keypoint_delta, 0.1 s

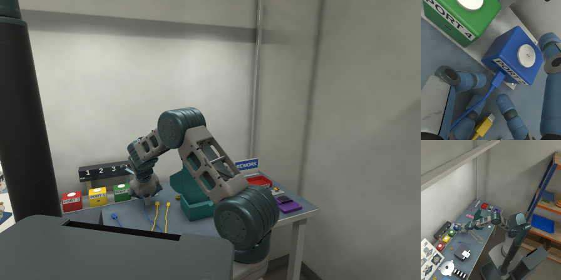R -269 509 935, -14 80 58, 94 -7 32, 28, tips 0 -22 157, 94 0 157, 0 25 157, -25 0 157. Base. Camera 543, 0 27 96, 100 0 0

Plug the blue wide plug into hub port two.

R506491481501502499501502499t500500499i500500500m500501500r500500500
